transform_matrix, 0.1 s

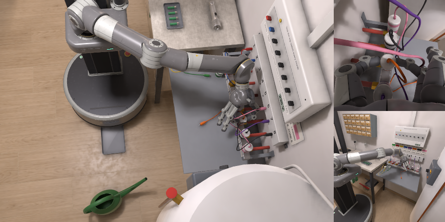R 575 686 143, 72 6 -70, 12 -99 4, 33, tips 0 -33 159, 30 103 172, 0 24 160, -30 102 172. Base. Camera 955 190 1597, -30 9 -95, 11 99 6
matrix: 0.688 0.116 0.716 0.575 0.106 -0.993 0.058 0.686 0.717 0.036 -0.696 0.143; gripper: 0.033; thumb: 0.000 -0.033 0.159; index: 0.030 0.103 0.172; middle: 0.000 0.024 0.160; ring: -0.030 0.102 0.172
base: 0.000 0.000 0.000

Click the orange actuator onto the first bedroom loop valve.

matrix: 0.689 0.117 0.715 0.575 0.106 -0.993 0.060 0.685 0.717 0.035 -0.697 0.142; gripper: 0.052; thumb: 0.000 -0.039 0.162; index: 0.030 0.122 0.158; middle: 0.000 0.038 0.164; ring: -0.030 0.118 0.163
